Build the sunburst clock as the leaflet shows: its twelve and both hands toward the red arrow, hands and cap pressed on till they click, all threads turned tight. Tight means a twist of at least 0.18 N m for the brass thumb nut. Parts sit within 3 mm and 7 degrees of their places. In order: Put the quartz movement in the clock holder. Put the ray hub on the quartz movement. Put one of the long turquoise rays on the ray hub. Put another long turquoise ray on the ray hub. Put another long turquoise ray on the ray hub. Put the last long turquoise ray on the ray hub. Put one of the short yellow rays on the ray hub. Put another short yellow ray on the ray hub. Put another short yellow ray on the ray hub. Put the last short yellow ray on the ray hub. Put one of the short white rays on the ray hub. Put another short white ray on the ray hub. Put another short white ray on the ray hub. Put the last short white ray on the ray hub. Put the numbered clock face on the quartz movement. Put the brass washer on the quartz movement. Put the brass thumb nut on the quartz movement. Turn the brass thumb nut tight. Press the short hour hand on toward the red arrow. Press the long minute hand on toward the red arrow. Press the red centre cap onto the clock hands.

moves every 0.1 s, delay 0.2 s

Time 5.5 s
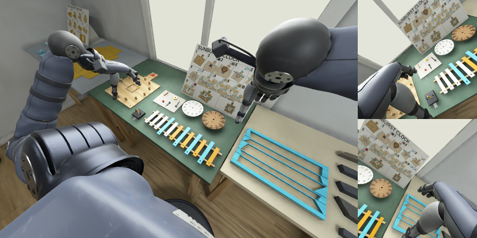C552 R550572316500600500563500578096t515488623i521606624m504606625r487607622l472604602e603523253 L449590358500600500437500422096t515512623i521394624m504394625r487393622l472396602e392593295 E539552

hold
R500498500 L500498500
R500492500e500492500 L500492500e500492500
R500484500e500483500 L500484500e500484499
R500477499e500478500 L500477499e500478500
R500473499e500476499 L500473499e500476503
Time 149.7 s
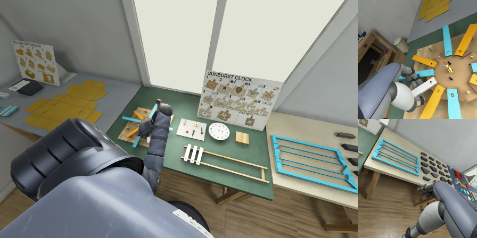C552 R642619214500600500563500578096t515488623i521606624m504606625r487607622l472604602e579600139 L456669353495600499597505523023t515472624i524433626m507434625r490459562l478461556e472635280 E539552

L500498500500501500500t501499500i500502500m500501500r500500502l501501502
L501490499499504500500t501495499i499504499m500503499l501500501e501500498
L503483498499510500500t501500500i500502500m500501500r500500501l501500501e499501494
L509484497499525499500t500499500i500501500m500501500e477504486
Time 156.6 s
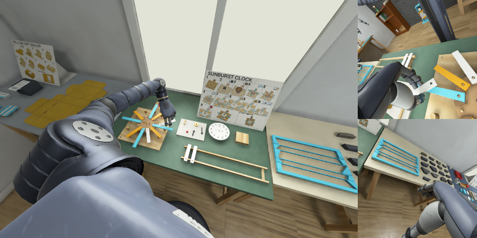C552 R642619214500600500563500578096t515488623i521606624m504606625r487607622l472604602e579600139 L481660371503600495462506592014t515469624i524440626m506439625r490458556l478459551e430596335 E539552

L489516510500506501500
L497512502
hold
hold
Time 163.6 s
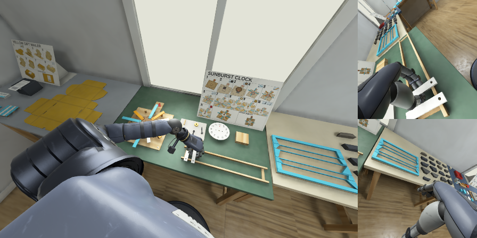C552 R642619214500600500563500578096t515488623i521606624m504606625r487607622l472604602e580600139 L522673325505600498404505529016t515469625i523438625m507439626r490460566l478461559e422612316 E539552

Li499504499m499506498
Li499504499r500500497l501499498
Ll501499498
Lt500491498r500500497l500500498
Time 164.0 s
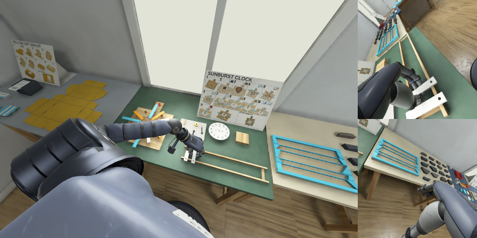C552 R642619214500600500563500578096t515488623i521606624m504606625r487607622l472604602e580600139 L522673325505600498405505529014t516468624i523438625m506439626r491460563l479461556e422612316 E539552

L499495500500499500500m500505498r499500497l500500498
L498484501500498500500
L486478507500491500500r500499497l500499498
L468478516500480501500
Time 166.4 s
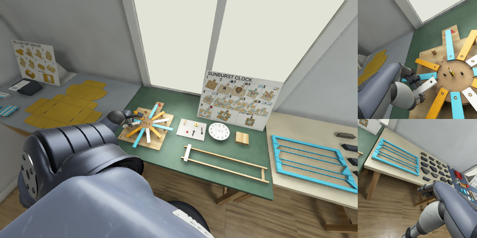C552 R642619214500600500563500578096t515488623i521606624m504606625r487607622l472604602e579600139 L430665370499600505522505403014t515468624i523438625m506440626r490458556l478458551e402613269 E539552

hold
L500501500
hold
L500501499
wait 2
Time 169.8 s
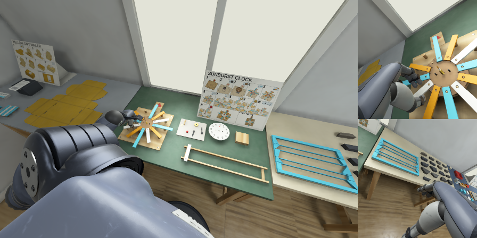C552 R642619214500600500563500578096t515488623i521606624m504606625r487607622l472604602e580600139 L437660366500600504500504400024t515473624i523434625m506433626r490460566l479461559e396606269 E539552

L558494472498541499500
L558497471498541499500
L559499470499541499500
L555499473500538499500
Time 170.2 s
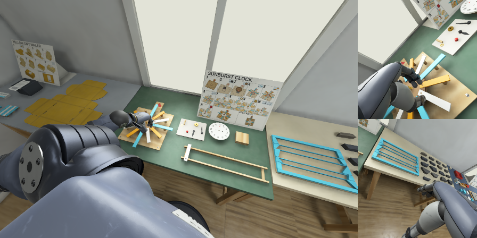C552 R642619214500600500563500578096t515488623i521606624m504606625r487607622l472604602e580600139 L461655354501600503445503416024t515473624i523434625m506433626r490460566l479461559e388592280 E539552

L546501477499532499500
L539502481499528499500
L536503482500526498500e520499536
L537504482500527498500e523528516
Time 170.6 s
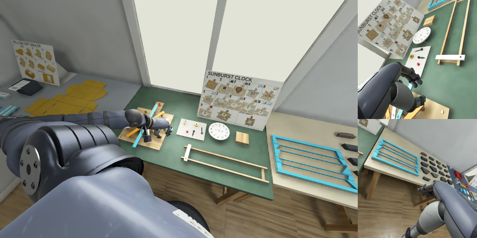C552 R642619214500600500563500578096t515488623i521606624m504606625r487607622l472604602e580600139 L483655342502600501410502457024t515473624i523434625m506433626r490460566l479461559e390581304 E539552

L540506480500528498500e527550502
L543509479500530498500e535554502
L544514478500530498500e542549507
L535518484500524499500
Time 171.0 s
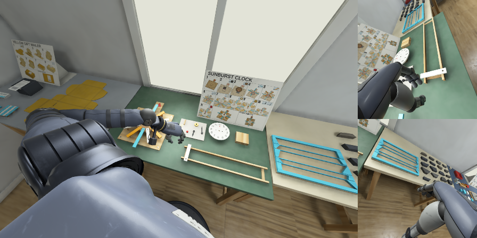C552 R642619214500600500563500578096t515488623i521606624m504606625r487607622l472604602e580600139 L499657334503600500400503495024t515473624i523434625m506433626r490460566l479461559e399590313 E539552

L519520492500513499500
L506514497
L500506499
L499501500500500500500
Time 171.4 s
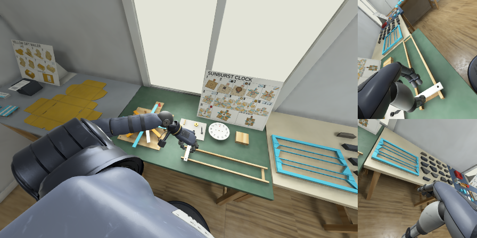C552 R641619214500600500563500578096t515488623i521606624m504606625r487607622l472604602e579600139 L513664327504600499404505528024t515473624i523434625m506433626r490460566l479461559e413605315 E539552

hold
L500501500
L500506500
L499515500
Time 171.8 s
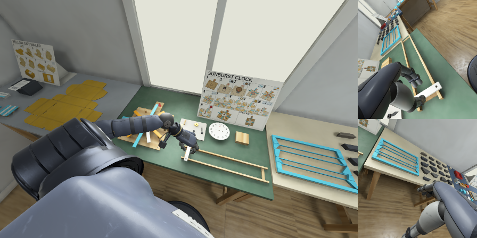C552 R642618214500600500563500578096t515488623i521606624m504606625r487607622l472604602e580600139 L513665327505600498404505529024t515473624i523434625m506433626r490460566l479461559e414606315 E539552

L499518500
L499516500
L500510500
hold
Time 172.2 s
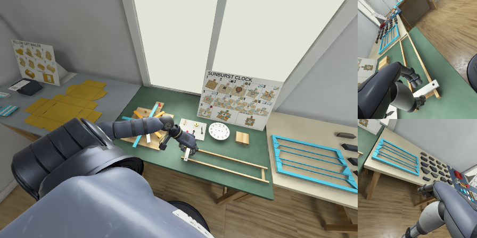C552 R642618214500600500563500578096t515488623i521606624m504606625r487607622l472604602e580600139 L513670327505600498404505529024t515473624i523434625m506433626r490460566l479461559e415608314 E539552

hold
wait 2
L500500501
hold
L500499501
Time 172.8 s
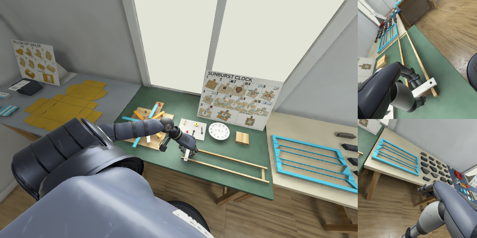C552 R642618214500600500563500578096t515488623i521606624m504606625r487607622l472604602e580600139 L513673327505600498404505529024t515473624i523434625m506433626r490460566l479461559e415609313 E539552

hold
hold
Lt500499500m500502499
Lt500495500i500504500m500506499
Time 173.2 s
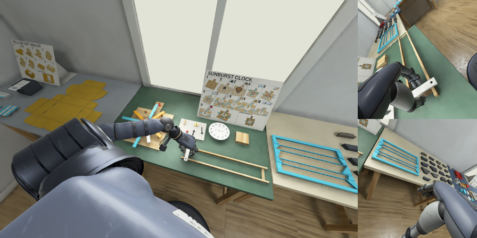C552 R642618214500600500563500578096t515488623i521606624m504606625r487607622l472604602e580600139 L513673327505600498404505529024t515473624i523434625m506433626r490460566l479461559e415609313 E539552

Lm500506500
Lt500495500i500505500
Lt500498500i500505500
Lt500499500i500501500
Lt501494498i500501499m500503498r500500499
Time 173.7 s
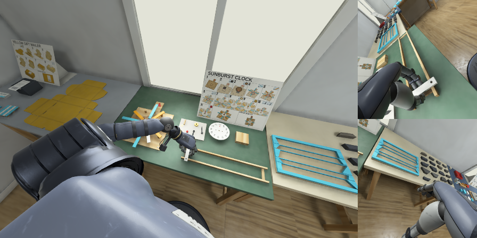C552 R642618214500600500563500578096t515488623i521606624m504606625r487607622l472604602e580600139 L513673327505600498404505529016t515469625i523438625m506438626r490460566l479461559e415609313 E539552

Lt501490497i499503499m500505498r500500497l501500498
hold
Li499504499r500500497l501499497
Lr500500497l501500497
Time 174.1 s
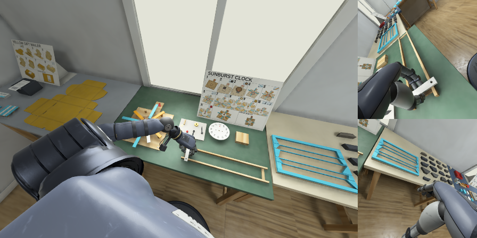C552 R642618214500600500563500578096t515488623i521606624m504606625r487607622l472604602e580600139 L513673327505600498404505529015t515468624i524438625m506439625r490460565l479461559e415609313 E539552

hold
Lr500500497l500500498
hold
L500493500r500499497l500500498
L499482501
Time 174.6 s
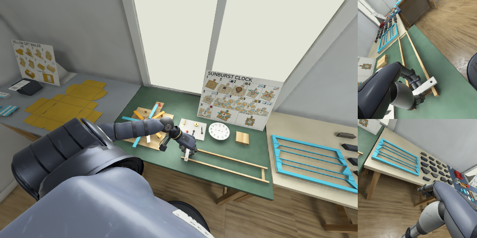C552 R642618214500600500563500578096t515488623i521606624m504606625r487607622l472604602e580600139 L513673327505600498404505529014t515468624i523438625m507439626r490460561l479461555e415609313 E539552

L492470508500498500500r500499497l500499498
L481464519500496500500
L470466530500494500500
L463473538500492500500t500492498r499499499l500499499
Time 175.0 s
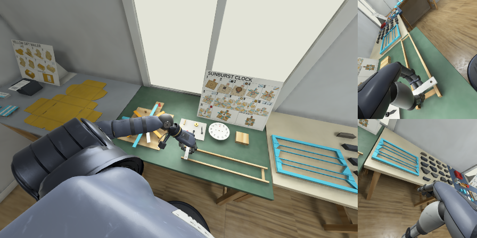C552 R641619214500600500563500578096t515488623i521606624m504606625r487607622l472604602e579600139 L512666329505600499404505528014t515468624i523438625m507439626r490459558l479461553e413605315 E539552

L459480542499490500500
L458486544500490500500e480463501
L457490544500490500500
L457493544500490501500
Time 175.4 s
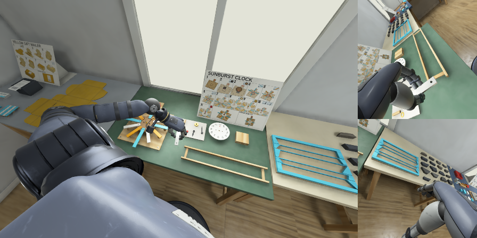C552 R642618214500600500563500578096t515488623i521606624m504606625r487607622l472604602e580600139 L497654343505600499402505517014t515468624i523438625m507439625r490458556l478459551e402588318 E539552

L457496545500490501500
L456499545500491500500
L456501545500490500500
L456503544500490501500
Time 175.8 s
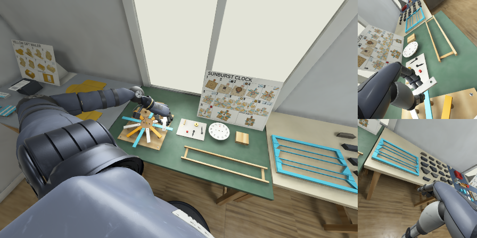C552 R642619214500600500563500578096t515488623i521606624m504606625r487607622l472604602e580600139 L479650362505600500400505502014t515468624i523438625m507439625r490458556l478459551e396577317 E539552

L457507544500490501500
L458511544500490501500e510512506
L461517540500491501500e515516509
L467524533501493501500e519521510
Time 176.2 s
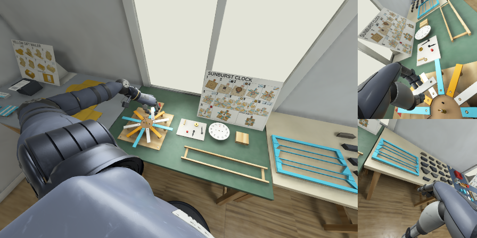C552 R642619214500600500563500578096t515488623i521606624m504606625r487607622l472604602e580600139 L460652381505600500401505488014t515468624i523438625m507439625r490458556l478459551e397581316 E539552

L480526521501496500500
L492524509
L499516501500499501500
L501507499
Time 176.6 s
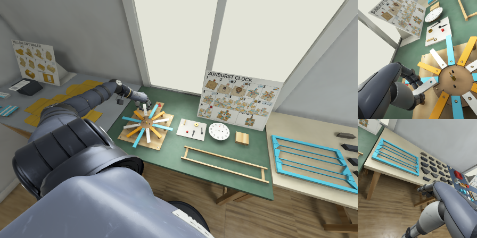C552 R642619214500600500563500578096t515488623i521606624m504606625r487607622l472604602e580600139 L447661395506600501403506477014t515468624i523438625m507439625r490458556l478459551e404589320 E539552

hold
L500500500
hold
L499502500500502500500
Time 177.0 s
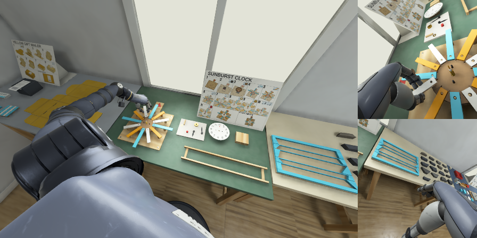C552 R642619214500600500563500578096t515488623i521606624m504606625r487607622l472604602e579600139 L446665396505600501403505477014t515468624i523438625m507439625r490458556l478459551e407592320 E539552

L499506500500505500500
L500508500500505500500
L501508500
L500506500
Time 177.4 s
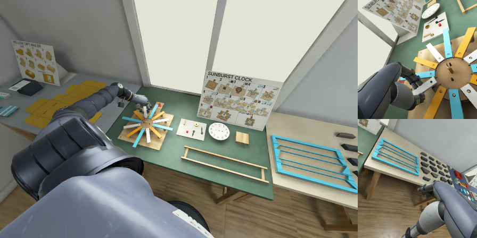C552 R642619214500600500563500578096t515488623i521606624m504606625r487607622l472604602e579600139 L446667396505600501402505481014t515468624i523438625m507439625r490458556l478459551e408593321 E539552

hold
hold
hold
hold
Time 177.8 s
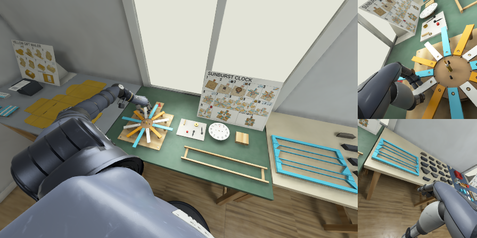C552 R642619214500600500563500578096t515488623i521606624m504606625r487607622l472604602e579600139 L446668396505600501402505482014t515468624i523439625m507439625r490458556l478459551e410595322 E539552

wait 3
L499501499
hold
L500501500
hold
Lt500494499i500503499m500503499r500499500l500499500
Lt500498500i500501500m500501500r500499500l500499500
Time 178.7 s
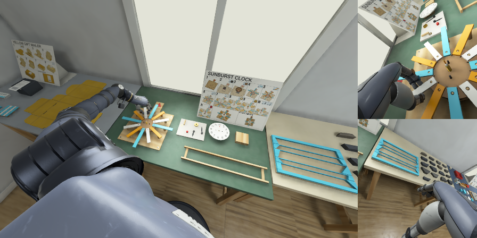C552 R642619214500600500563500578096t515488623i521606624m504606625r487607622l472604602e579600139 L446668396505600501402505482014t515468624i523439625m507439625r490458556l478459551e410595322 E539552

Lt500501500i500499500m500499500r500501500l500501500
Lt500502500i500497500m500497500r500501500l500501500
Lt500503500i500496500m500496500
Lt500503500i500496500m500496500
Li500498500m500497500r500501502l501500501
Lr500501503l501501503
Lr500501507
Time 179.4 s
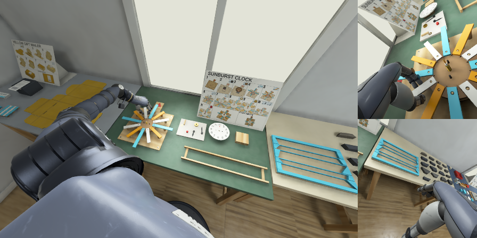C552 R642619214500600500563500578096t515488623i521606624m504606625r487607622l472604602e579600139 L446669396505600500402505482022t515472625i523435625m507435626r490458556l478459551e410595322 E539552

Ll501501506
hold
Lr500499503
Lr500500502l500500502
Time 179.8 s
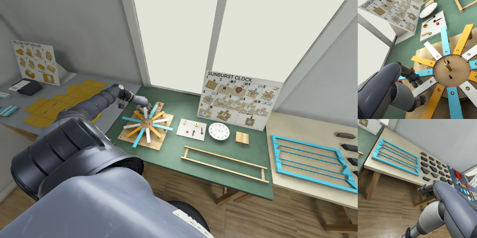C552 R642619214500600500563500578096t515488623i521606624m504606625r487607622l472604602e579600139 L446669396505600500402505482024t515473625i523434625m507434626r490460562l478460555e410595322 E539552

Lr500500502
hold
L500497500
L503489499
L512481496
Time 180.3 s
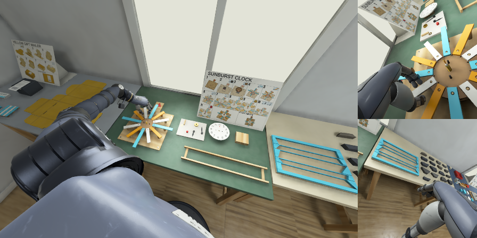C552 R642619214500600500563500578096t515488623i521606624m504606625r487607622l472604602e579600139 L446669396505600500402505482024t515473625i523434625m507434626r490460566l478461559e410595322 E539552

L531481490500498500500
L549486485500497500500
L558491482500497500500e496494501
L561493482500497501500
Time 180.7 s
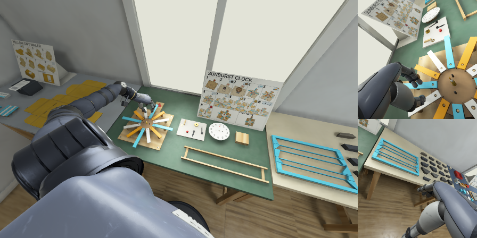C552 R642619214500600500563500578096t515488623i521606624m504606625r487607622l472604602e580600139 L455662393505600501402505480024t515473625i523434625m507434626r490460566l478461559e406591320 E539552

L561495482500496500500
L561496482500496500500
L561497481500497500500
L561497481500497500500
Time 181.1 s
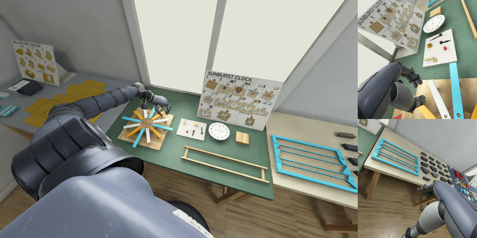C552 R642619214500600500563500578096t515488623i521606624m504606625r487607622l472604602e580600139 L480659385503600501403503475024t515473625i523434625m507434626r490460566l479461559e407590322 E539552

L561499481500496500500
L561499482500496500500
L561499482500496500500
L561500481500496500500
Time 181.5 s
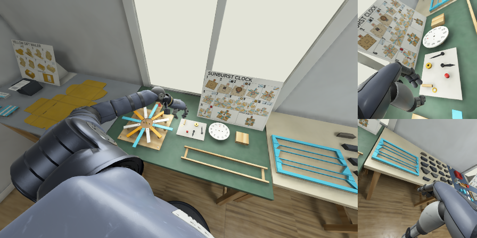C552 R642618214500600500563500578096t515488623i521606624m504606625r487607622l472604602e580600139 L506658377502600501405503470024t515473625i523434625m507434626r490460566l479461559e416598325 E539552

L561501481500497500500
L560501482500497500500
L560502482500496500500
L559503482500496500500
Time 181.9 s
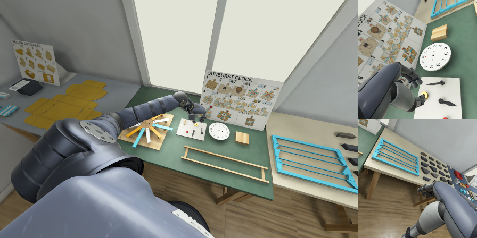C552 R642618214500600500563500578096t515488623i521606624m504606625r487607622l472604602e580600139 L532659369502600501406502466024t515473625i523434625m507434626r490460566l479461559e434608327 E539552

L555505483500497500500
L547507485500498500500
L530511490501498500500
L514513495501499500500
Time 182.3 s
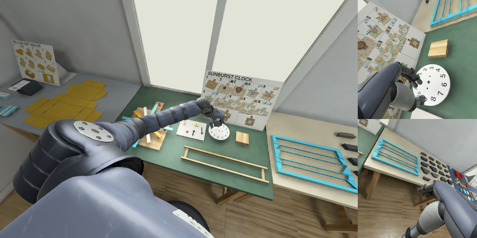C552 R641619214500600500563500578096t515488623i521606624m504606625r487607622l472604602e579600139 L556660362502600500408501461024t515473625i523434625m507434626r490460566l479461559e456615326 E539552

L503508499
hold
L499500500
hold
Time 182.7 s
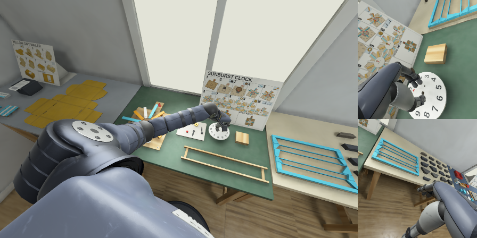C552 R642619214500600500563500578096t515488623i521606624m504606625r487607622l472604602e580600139 L562664360501600501408501460024t515473625i523434625m507434626r490460566l479461559e464617324 E539552

Li501499500
Lt500509501i501488500m500495500r500500502
Lt500530500i500470498m499481500r499497518l501503507
Lt500549492i499448488m499456494r497472543l499492531
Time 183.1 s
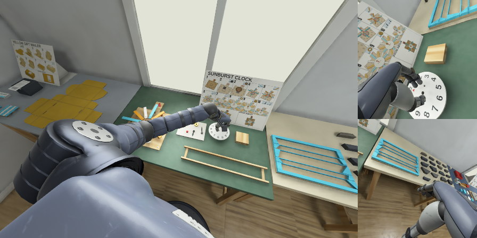C552 R641619214500600500563500578096t515488623i521606624m504606625r487607622l472604602e579600139 L562664360501600501408502460024t515473625i524433625m507434626r490460566l479461559e464617324 E539552

Lt499551483i497452484m498449487r497430543l494456545
Lt498536483i497469486m498457484r498415520l488419522
Lt500518488i498485490l489424496
Lt501507493m499489493r501472490l497458483
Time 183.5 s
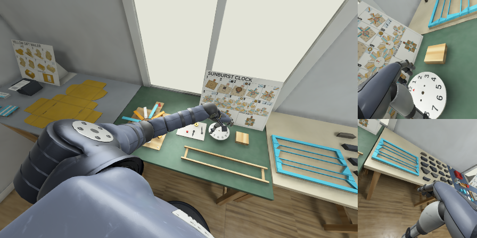C552 R642619214500600500563500578096t515488623i521606624m504606625r487607622l472604602e580600139 L562664360502600501408502460096t514525616i522380614m505386618r487417615l476440601e464617324 E539552

Lr501491495l502488490
L500501500t501496503i500504504m500504504r500502503l503499499
L500507500r500504504
L500513500t500496504m500505504
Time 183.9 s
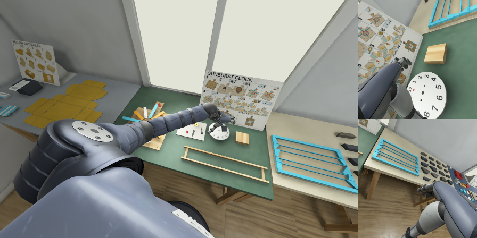C552 R642619214500600500563500578096t515488623i521606624m504606625r487607622l472604602e580600139 L562664360502600501408502460096t515536607i521371607m504370609r488371606l470379588e464617324 E539552

L500517500t500499500i500501500m500501500
L500518500t500496502i500503501m500502500
L500516500500501500500t500499500i500501501m500501500
L500512501t500498501i500502502m500502501
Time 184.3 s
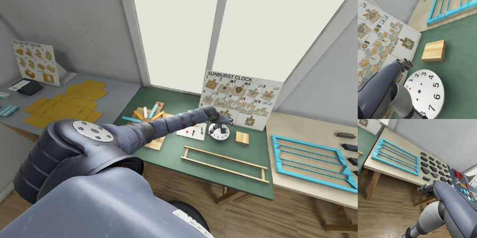C552 R642619214500600500563500578096t515488623i521606624m504606625r487607622l472604602e580600139 L562670360501600501408502460096t515532610i521376611m504375613r487375610l470380589e465618323 E539552

L500507501t500497502i500503502m500502501
hold
hold
Lt500499501r500506505l501505505
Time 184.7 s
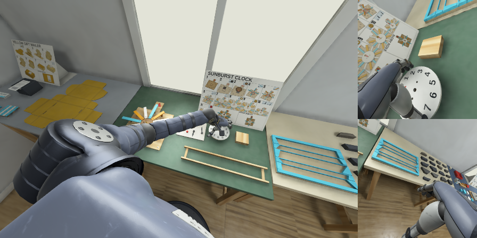C552 R642619214500600500563500578096t515488623i521606624m504606625r487607622l472604602e580600139 L562674361501600501408502461096t515529612i521379613m504378614r487375610l470380589e466619322 E539552

Lt500504498i500497498m500498499r500500499l501500500
Lt500505497r500499499l500499499
Lt500504498
L501500500t500501500m500499500
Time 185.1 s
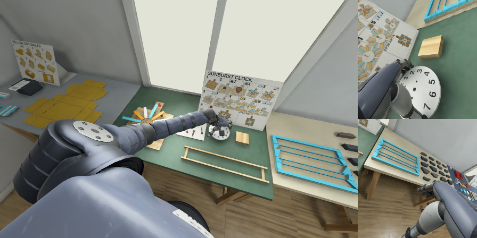C552 R642619214500600500563500578096t515488623i521606624m504606625r487607622l472604602e580600139 L562674360501600501408502461096t515529613i521378613m504377614r488378611l471382591e466619322 E539552

Li500499500
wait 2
Lt500495504i500504504m500505504r500505504l501505505
Lt500489507i500512509m500511509r500511508l501510509
Lt500491506i500503501m500501500r500506504l501504504
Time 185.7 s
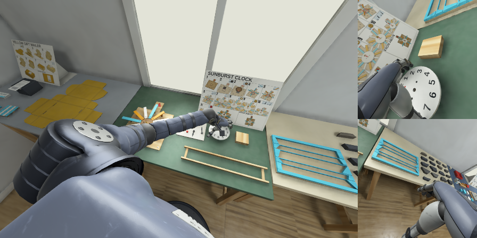C552 R642619214500600500563500578096t515488623i521606624m504606625r487607622l472604602e580600139 L563674361501600501408502461096t515531612i521376612m504376613r487375610l471380589e466619322 E539552

Lt500486505i500507502m500503499r500504502l500503502
hold
Lt500490503i500507503m500503501r500501501l500502501
Lt500492503i500508504m500504502
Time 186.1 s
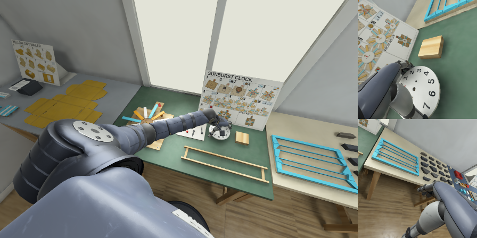C552 R642619214500600500563500578096t515488623i521606624m504606625r487607622l472604602e580600139 L563674361501600501408502461096t515522618i521382616m504381616r487383615l472386595e466619322 E539552

Lt501491503i499510505m500505503r500502502l500501501
Lt501490504i499511505m500506503l500501502
L499500500t500487504i499512505m500506503r500503502l500502502
Lt500485504i499513505m500506502
